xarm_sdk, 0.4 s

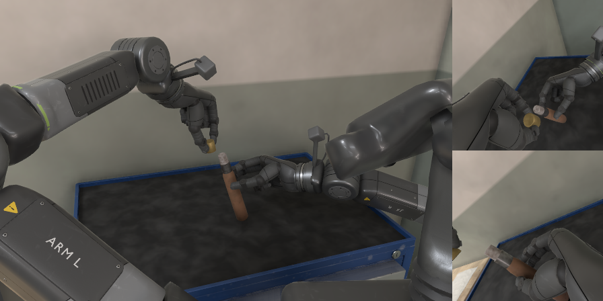R 503 168 102, -17 94 -29, 99 17 -1, 19, tips 15 29 124, 24 63 125, 6 64 125, -10 42 56, -22 42 51. L 466 223 208, 2 -22 -98, -88 46 -12, 8, tips 15 -30 124, 15 -62 125, 7 -45 62, -10 -43 56, -22 -42 51. Camera -214 222 494, 91 -5 -41, -4 -100 1
right.set_servo_cartesian([502.8, 168.3, 101.7, -179.0, -73.1, 98.9])
right.set_gripper_position(170)
right.move_thumb(15.2, 29.4, 124.0)
right.move_index(23.7, 63.3, 125.0)
right.move_middle(5.9, 63.8, 124.9)
right.move_ring(-10.0, 42.1, 56.2)
right.move_little(-21.7, 41.5, 51.2)
left.set_servo_cartesian([466.2, 222.5, 208.3, -172.8, -10.5, -119.2])
left.set_gripper_position(73)
left.move_thumb(15.1, -29.9, 123.9)
left.move_index(15.3, -61.7, 125.5)
left.move_middle(6.6, -44.6, 62.5)
left.move_ring(-10.0, -42.9, 55.8)
left.move_little(-21.9, -42.0, 50.6)

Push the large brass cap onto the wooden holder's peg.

right.set_servo_cartesian([503.1, 168.2, 101.6, -178.9, -73.0, 98.9])
right.set_gripper_position(40)
right.move_thumb(18.2, 55.8, 114.1)
right.move_index(21.7, 49.9, 120.3)
right.move_middle(5.1, 51.6, 120.0)
right.move_ring(-10.4, 41.6, 56.7)
right.move_little(-21.1, 40.7, 51.9)
left.set_servo_cartesian([497.6, 204.3, 201.9, -170.6, -13.8, -116.3])
left.set_gripper_position(0)
left.move_thumb(17.0, -44.9, 119.7)
left.move_index(18.3, -46.8, 120.5)
left.move_middle(6.6, -44.6, 62.4)
left.move_ring(-10.1, -43.2, 55.7)
left.move_little(-21.5, -42.0, 50.5)
